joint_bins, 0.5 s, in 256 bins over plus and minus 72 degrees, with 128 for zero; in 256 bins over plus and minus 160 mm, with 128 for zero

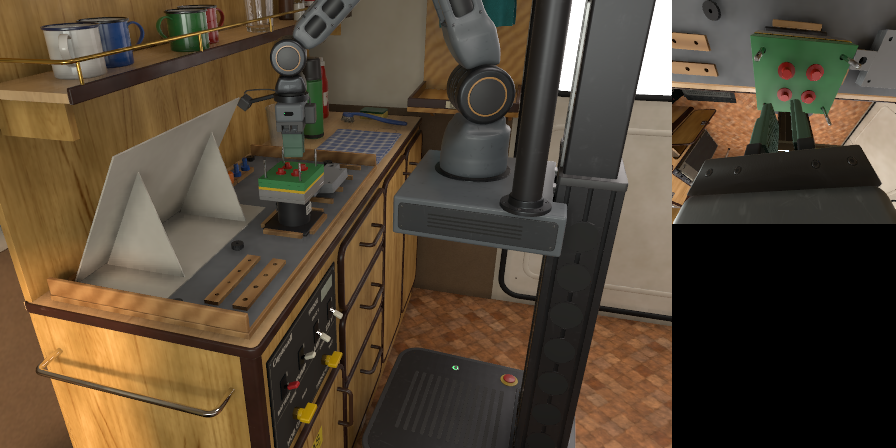R joints -24 15 120 0 45 5, 407 151 993, 0 0 -100, 31 -95 0, 19. Torso joints 537. Base. Camera -80 1121 1341, 34 -83 -44, -93 -37 -2

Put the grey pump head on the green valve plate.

151 130 129 128 126 102 127 128 128 128 128
